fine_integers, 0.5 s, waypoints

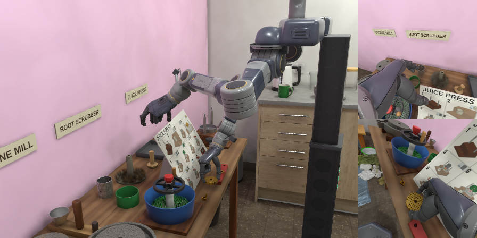R 315 182 50, -19 17 -97, 65 76 0, 35, tips 15 12 124, 15 79 125, 6 44 64, -9 41 57, -21 40 52. L 489 318 337, 35 -36 -87, -72 -70 0, 86, tips 15 4 124, 24 -97 126, 6 -97 126, -10 -40 66, -21 -39 59. Base. Camera -183 1336 725, 47 -83 -30, -88 -48 -4
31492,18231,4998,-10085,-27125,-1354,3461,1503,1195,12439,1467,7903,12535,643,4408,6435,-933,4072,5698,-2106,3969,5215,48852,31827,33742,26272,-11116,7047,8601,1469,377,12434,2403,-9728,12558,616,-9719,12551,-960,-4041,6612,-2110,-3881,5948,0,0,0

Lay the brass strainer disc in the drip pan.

34464,8047,8294,-15114,-24877,-2070,2003,1600,2752,12245,1633,6323,12345,643,4508,6235,-1048,4298,5557,-2132,4141,5136,48841,31718,33767,26286,-11116,7035,8567,1475,369,12437,2399,-9745,12555,609,-9699,12540,-964,-4055,6603,-2089,-3874,5952,-4,4,2
